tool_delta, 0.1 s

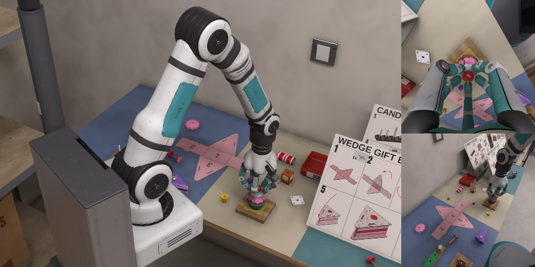R 185 1090 1175, 0 100 0, -81 0 59, 31, tips 0 -23 146, 22 -7 146, 14 19 146, -14 19 147, -22 -7 146. Base. Camera 1190, 0 60 80, 100 -1 0

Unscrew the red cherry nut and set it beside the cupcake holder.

R500501501499500554499t500500500i499500500m501501500r500500500l500500500 B500500500
